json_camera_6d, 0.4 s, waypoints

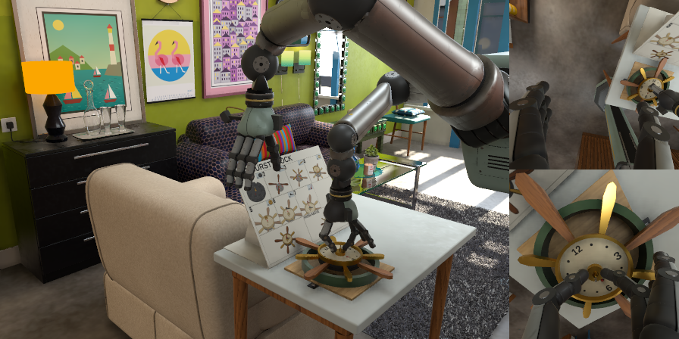R 238 216 1252, 3 95 30, 97 -11 24, 17, tips 0 -17 144, 23 89 139, 0 17 145, -23 90 139. L 9 7 977, -1 96 29, 56 -23 79, 126, tips 0 76 145, 23 -74 147, 0 -74 147, -23 -74 147. Base. Camera 640, 1 -96 -29
{"right": {"position": [0.238, 0.216, 1.252], "rotation": [-0.258, -0.281, 0.924, 0.966, -0.108, 0.237], "gripper": 0.017, "thumb": [0.000, -0.017, 0.144], "index": [0.023, 0.089, 0.139], "middle": [0.000, 0.017, 0.145], "ring": [-0.023, 0.090, 0.139]}, "left": {"position": [0.009, 0.007, 0.977], "rotation": [-0.826, -0.166, 0.538, 0.563, -0.234, 0.793], "gripper": 0.126, "thumb": [0.000, 0.076, 0.145], "index": [0.023, -0.074, 0.147], "middle": [0.000, -0.074, 0.147], "ring": [-0.023, -0.074, 0.147]}, "base": [0.000, 0.000, 0.000]}

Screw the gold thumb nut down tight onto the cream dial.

{"right": {"position": [0.237, 0.219, 1.249], "rotation": [0.605, -0.229, 0.762, 0.796, 0.148, -0.587], "gripper": 0.000, "thumb": [0.000, -0.016, 0.143], "index": [0.023, 0.088, 0.140], "middle": [0.000, 0.011, 0.144], "ring": [-0.023, 0.088, 0.140]}, "left": {"position": [0.009, 0.007, 0.977], "rotation": [-0.827, -0.165, 0.538, 0.563, -0.233, 0.793], "gripper": 0.126, "thumb": [0.000, 0.076, 0.145], "index": [0.023, -0.074, 0.147], "middle": [0.000, -0.074, 0.147], "ring": [-0.023, -0.074, 0.147]}, "base": [0.000, 0.000, 0.000]}
